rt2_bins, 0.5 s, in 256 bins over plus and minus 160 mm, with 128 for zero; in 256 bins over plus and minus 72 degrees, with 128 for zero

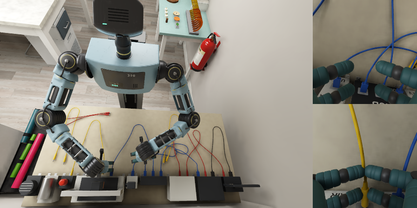R 487 -105 26, -7 0 -100, -4 100 1, 0, tips 19 -6 108, 19 7 107, -19 10 108, -19 -10 108. L 435 119 101, -1 0 -100, -22 98 0, 26, tips 19 21 109, 19 -21 109, -19 -21 109, -19 22 109. Base. Camera 542 84 984, -46 11 -88, 0 99 13

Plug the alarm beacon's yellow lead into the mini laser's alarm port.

0 137 128 129 128 128 128 255 128 128 128 128 128 128 128 128 128 128 128 128 128 128 128 128 128 128 196 128 128 128 128 128 128 128 128 128 128 128 128 128 128 128
